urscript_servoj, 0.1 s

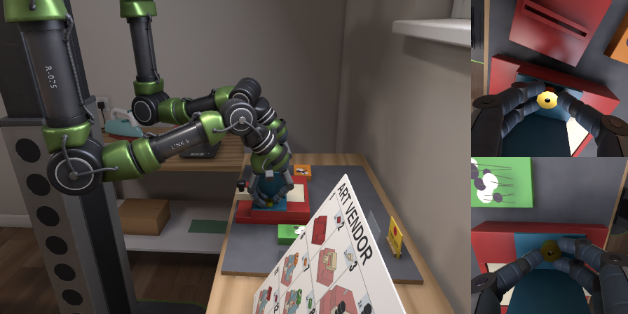R joints -21 -7 114 -5 -67 -163, 455 -72 76, -1 10 -99, -99 -11 0, 12, tips 0 -15 142, 12 17 145, -12 10 144. L joints -21 -8 115 -16 -70 -146, 459 97 77, 2 -11 -99, 98 19 0, 15, tips 0 16 144, 12 -13 146, -12 -17 146. Torso joints 730. Base. Camera 479 -817 506, -13 91 -39, 99 12 -5
servoj([-0.3645, -0.1279, 1.9943, -0.0929, -1.1692, -2.8411]) # right
rq_move(231) # right
set_thumb([0.000, -0.015, 0.142]) # right
set_index([0.012, 0.017, 0.145]) # right
set_middle([-0.012, 0.010, 0.144]) # right
servoj([-0.3585, -0.1358, 2.0046, -0.2864, -1.2245, -2.5446]) # left
rq_move(225) # left
set_thumb([0.000, 0.016, 0.144]) # left
set_index([0.012, -0.013, 0.146]) # left
set_middle([-0.012, -0.017, 0.146]) # left
set_torso([0.730])
set_base([0.000, 0.000, 0.0000])

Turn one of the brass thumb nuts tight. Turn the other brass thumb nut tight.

servoj([-0.3822, -0.1330, 1.9987, -0.1737, -1.1754, -2.7223]) # right
rq_move(255) # right
set_thumb([0.000, 0.012, 0.126]) # right
set_index([0.012, -0.011, 0.132]) # right
set_middle([-0.012, -0.012, 0.133]) # right
servoj([-0.3380, -0.1378, 2.0058, -0.2083, -1.1962, -2.6643]) # left
rq_move(255) # left
set_thumb([0.000, -0.016, 0.125]) # left
set_index([0.012, 0.011, 0.133]) # left
set_middle([-0.012, 0.010, 0.133]) # left
set_base([0.000, 0.000, -0.0003])
